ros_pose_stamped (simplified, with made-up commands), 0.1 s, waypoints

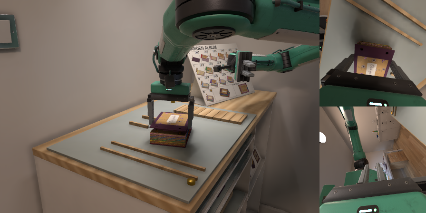R 375 60 205, -58 81 0, 0 0 -100, 22. L 508 348 68, 0 0 -100, 92 39 0, 108. Base. Camera 94 936 335, 59 -76 -29, -79 -61 0
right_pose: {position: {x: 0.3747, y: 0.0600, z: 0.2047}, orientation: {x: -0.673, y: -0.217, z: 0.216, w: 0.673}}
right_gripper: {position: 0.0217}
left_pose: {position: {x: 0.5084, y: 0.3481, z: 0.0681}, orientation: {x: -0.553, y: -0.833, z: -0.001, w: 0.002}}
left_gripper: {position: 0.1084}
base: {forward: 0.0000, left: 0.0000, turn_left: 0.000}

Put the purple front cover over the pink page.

right_pose: {position: {x: 0.3748, y: 0.0596, z: 0.2043}, orientation: {x: -0.674, y: -0.218, z: 0.215, w: 0.673}}
left_pose: {position: {x: 0.5084, y: 0.3481, z: 0.0581}, orientation: {x: -0.546, y: -0.838, z: -0.003, w: 0.002}}
left_gripper: {position: 0.1015}
base: {forward: 0.0001, left: -0.0005, turn_left: 0.000}
